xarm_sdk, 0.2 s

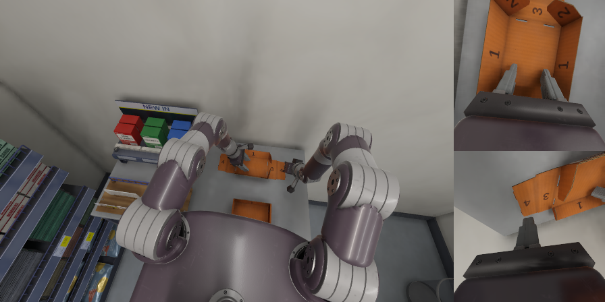R 512 -179 66, 54 20 -82, -6 98 20, 0. L 508 18 20, 6 -52 -85, -100 -5 -4, 50. Base. Camera 7 14 930, 52 11 -85, 21 -98 0
right.set_servo_cartesian([511.5, -179.4, 66.2, 166.2, 32.8, 176.2])
right.set_gripper_position(0)
left.set_servo_cartesian([507.7, 17.7, 20.1, -177.0, -31.3, -88.7])
left.set_gripper_position(450)
base.move(0.0, 0.0, 0.0)

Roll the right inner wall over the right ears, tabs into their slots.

right.set_servo_cartesian([515.3, -194.9, 57.1, 176.4, 36.3, 181.0])
left.set_servo_cartesian([507.6, 17.2, 10.1, -176.0, -30.9, -89.3])
left.set_gripper_position(448)
base.move(-0.1, 0.1, 0.0)
